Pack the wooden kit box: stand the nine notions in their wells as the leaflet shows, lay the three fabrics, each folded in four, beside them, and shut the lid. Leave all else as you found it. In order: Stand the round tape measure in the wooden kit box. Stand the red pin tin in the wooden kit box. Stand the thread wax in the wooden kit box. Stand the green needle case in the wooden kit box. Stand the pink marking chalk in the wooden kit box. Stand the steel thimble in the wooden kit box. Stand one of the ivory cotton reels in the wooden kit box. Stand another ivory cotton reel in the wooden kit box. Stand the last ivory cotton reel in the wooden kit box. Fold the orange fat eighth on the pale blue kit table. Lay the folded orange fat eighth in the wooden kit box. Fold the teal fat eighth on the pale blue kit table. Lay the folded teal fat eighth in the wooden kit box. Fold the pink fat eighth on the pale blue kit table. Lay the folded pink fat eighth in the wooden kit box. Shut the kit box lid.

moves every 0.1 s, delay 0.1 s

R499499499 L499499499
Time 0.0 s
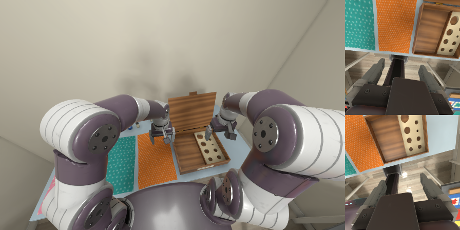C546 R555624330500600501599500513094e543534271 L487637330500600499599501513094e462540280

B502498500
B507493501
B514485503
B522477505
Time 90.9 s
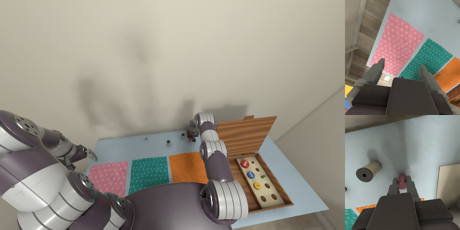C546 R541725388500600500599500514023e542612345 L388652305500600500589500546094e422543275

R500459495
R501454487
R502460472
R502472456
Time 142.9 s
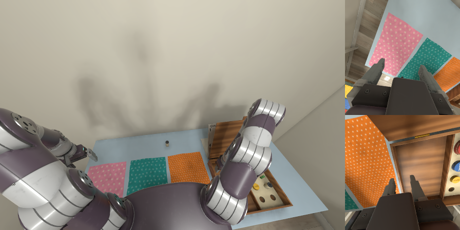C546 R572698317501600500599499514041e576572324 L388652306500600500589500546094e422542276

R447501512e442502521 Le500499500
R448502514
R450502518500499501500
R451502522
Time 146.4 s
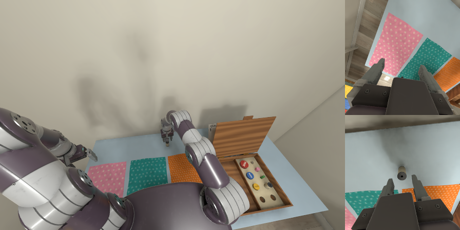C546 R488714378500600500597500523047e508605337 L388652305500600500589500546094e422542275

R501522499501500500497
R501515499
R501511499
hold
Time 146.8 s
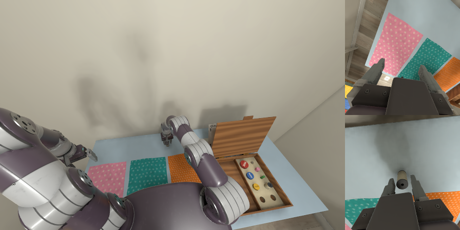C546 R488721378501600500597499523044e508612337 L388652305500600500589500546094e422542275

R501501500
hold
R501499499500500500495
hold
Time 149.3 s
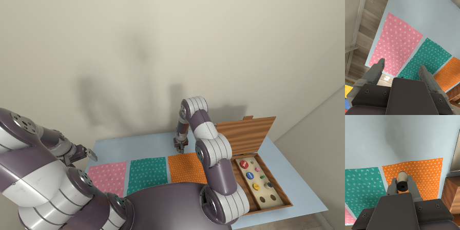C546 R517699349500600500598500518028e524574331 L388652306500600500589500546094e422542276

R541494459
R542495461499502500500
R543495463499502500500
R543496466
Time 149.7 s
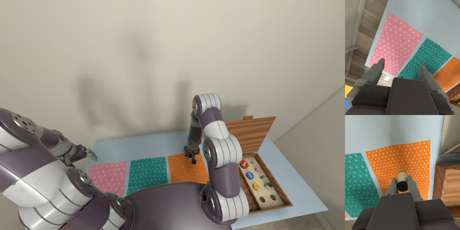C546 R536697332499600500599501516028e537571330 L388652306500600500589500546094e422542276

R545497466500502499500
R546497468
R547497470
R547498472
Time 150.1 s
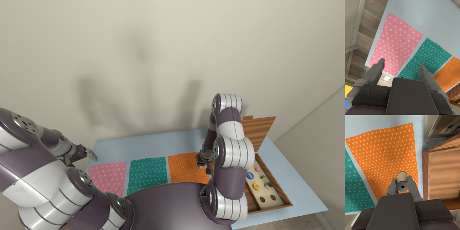C546 R555696319499600501599501514028e558570326 L388652306500600500589500546094e422542276

R547499474
R548499476499501499500
R549499478
R550500481500500499500
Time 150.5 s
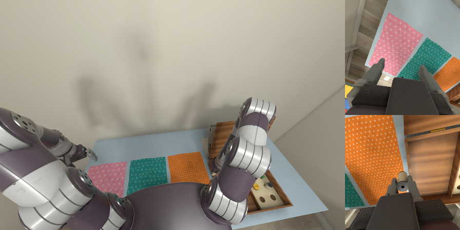C546 R575696309499600500599501513028e580570315 L388652306500600500589500546094e421542276

R550501482
R551501484
R551501485
R552501485
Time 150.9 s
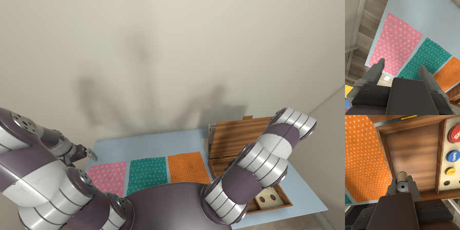C546 R596696302499600500599500514028e595570301 L388651306500600500589500546094e421542276

R551501485
R552501485
R552501485500500500500
R553500484
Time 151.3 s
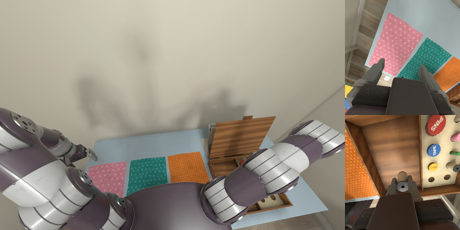C546 R617697296499600500599501514028e604572290 L387651306500600500589500546094e421542276

R553500484
R552501484
R552501484
R551501484
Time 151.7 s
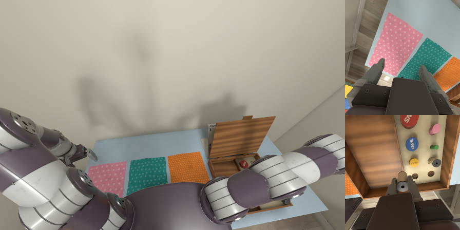C546 R635697290499600500599501514028e610577282 L387651306500600500589500546094e421542276

R551501484
R549506485
R545512486
R532520490
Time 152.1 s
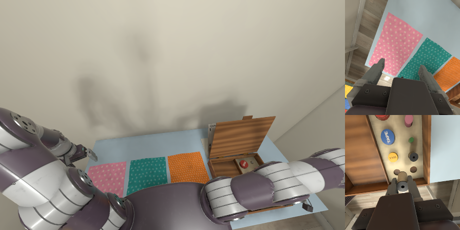C546 R658700283499600500599501514028e617588277 L387651306500600500589500546094e421542276

R518525494
R507526498
R502524499
R500520500
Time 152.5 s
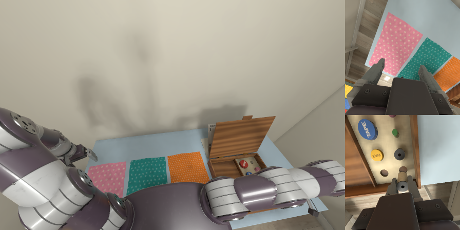C546 R663710282499600500599501514028e619600276 L387651306500600500589500546094e421542276

R499516500
R499508500
hold
hold
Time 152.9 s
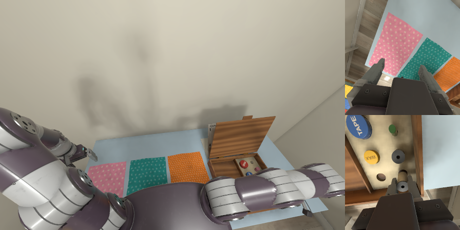C546 R663715282500600500599500514028e620604276 L387651306500600500589500546094e421542276

hold
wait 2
R498498500
hold
hold
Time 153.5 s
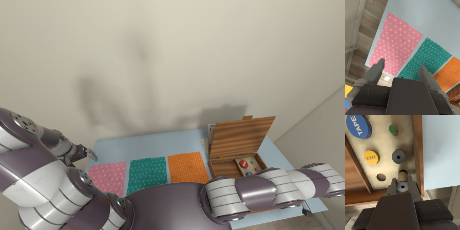C546 R662715282500600500599500514028e620603276 L387651306500600500589500546094e421542276

hold
R500501501
R501502501
R501504501
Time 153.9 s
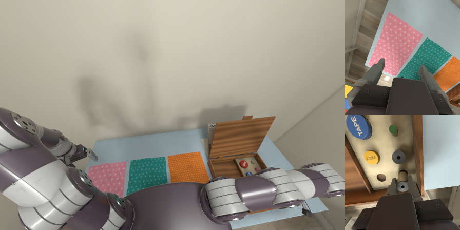C546 R663715282500600500599500514028e620604276 L387651306500600500589500546094e421542276

R500504500
R499506500500500499500
R499507500
R499507500
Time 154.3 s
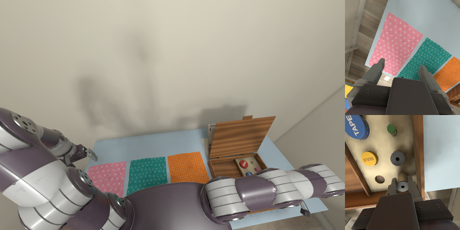C546 R663718282500600500599500514028e620607276 L387651306500600500589500546094e421542276

R499505500
R499503499
hold
hold
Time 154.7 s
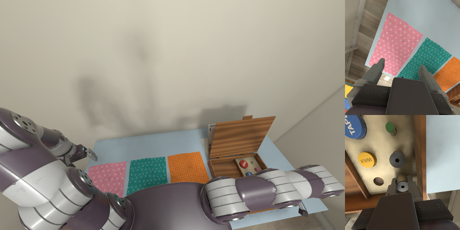C546 R663720282500600500599500514028e620608276 L387651306500600500589500546094e421542276

hold
R499499500500500500513
hold
hold
hold
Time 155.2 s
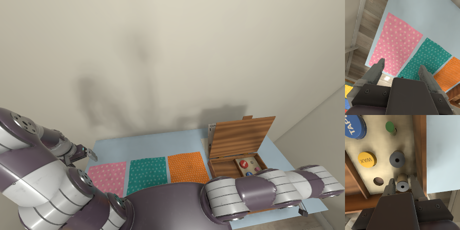C546 R663720282500600500599500514041e620609276 L387651306500600500589500546094e421542276

R499493500
R499484500
R499472500
R499462500
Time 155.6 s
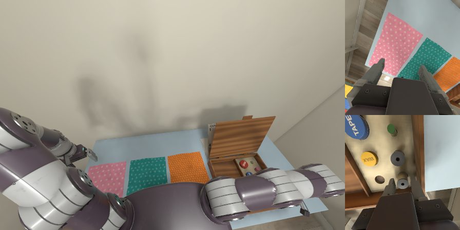C546 R663714282501600500599499514041e620603276 L387651306500600500589500546094e421542276

R493458503
R483460509
R470470516
R459484521
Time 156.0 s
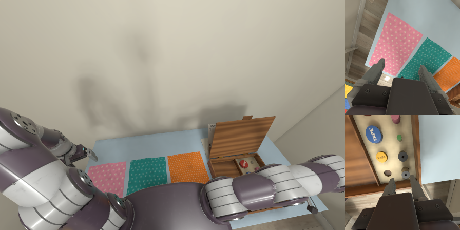C546 R654698287501600500599499514041e615586279 L387651306500600500589500546094e421542276

R453493524500500501503
R452497526
R452498526
R451499525
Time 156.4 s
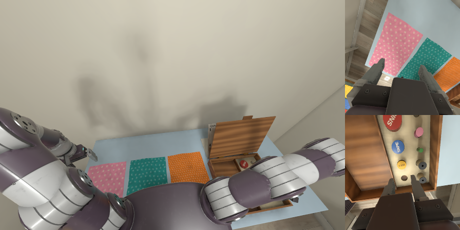C546 R635698298501600499599499514044e609578287 L387651306500600500589500546094e421542276

R451499525501500501503
R451499525
R451499525
R452498525
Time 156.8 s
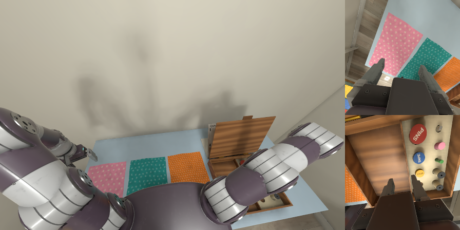C546 R615698308501600500599499514047e601574297 L387651306500600500589500546094e421542276

R452499525500500501500
R452499525
R454499524500500501504
R458498523
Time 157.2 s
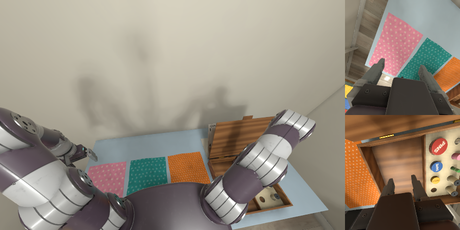C546 R596698318500600500599500513051e590572309 L388652306500600500589500546094e422542276

R465498519500500500500
R473498515
R484498511
R494498506
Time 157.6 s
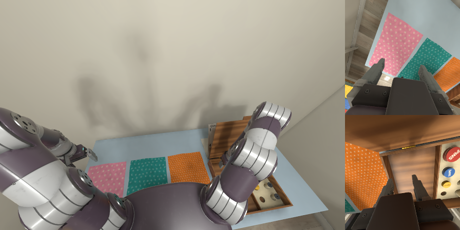C546 R586698324501600500599499514051e581572317 L388652306500600500589500546094e422542276

hold
hold
hold
R500499500
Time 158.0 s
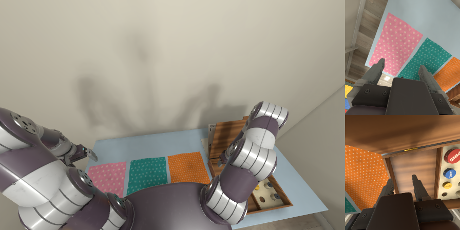C546 R586697324500600500599500514051e580571316 L388651306500600500589500546094e422542276

hold
B500495500
B500487500
B499478500
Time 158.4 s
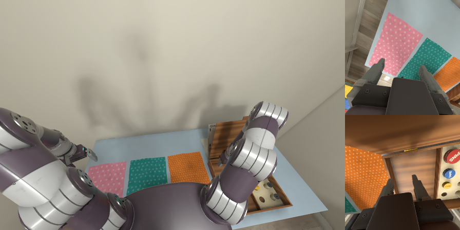C546 R586697324501600500599499514051e581572316 L388652306501600500589499546094e422542276

B499468500
B499460500
B499452500
B498445500
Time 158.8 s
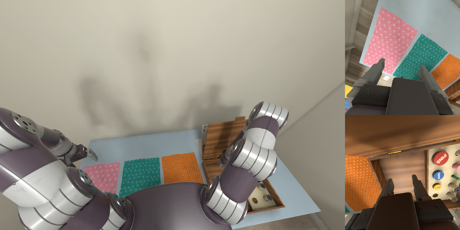C546 R586697324500600500599500513051e581572316 L388651306500600500589500546094e422542276

B498438501
B498435501
B498430500
B498427500
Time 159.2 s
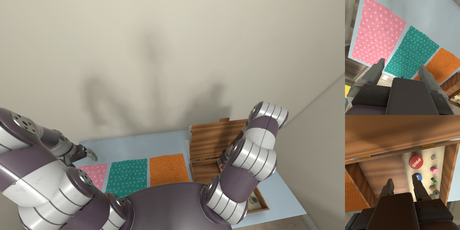C546 R586697324500600500599500514051e581571316 L388652306500600500589500546094e422542276

B498427500
B498428500
B498428500
B498431501
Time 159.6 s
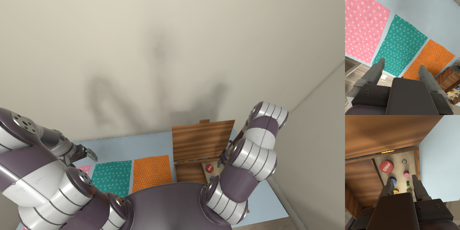C546 R585697324500600500599500514051e576571316 L387651306500600500589500546094e418542275

B498435501
B498440500
B499447500
B499455500
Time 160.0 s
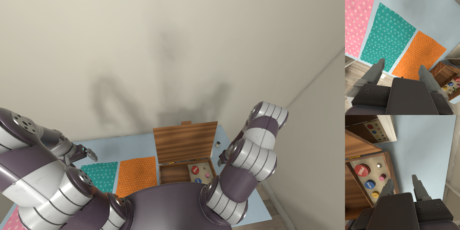C546 R585698324500600500599500514051e576571316 L387651306500600500589500546094e418542276

B499464500
B499471500
B499481500
B499491500
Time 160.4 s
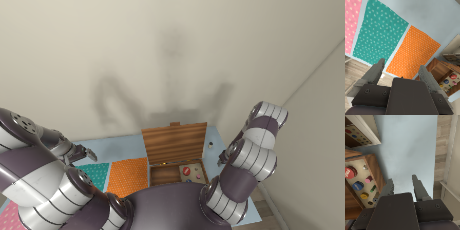C546 R585698324500600500599500514051e578571316 L387651306500600500589500546094e419542276

hold
hold
hold
hold
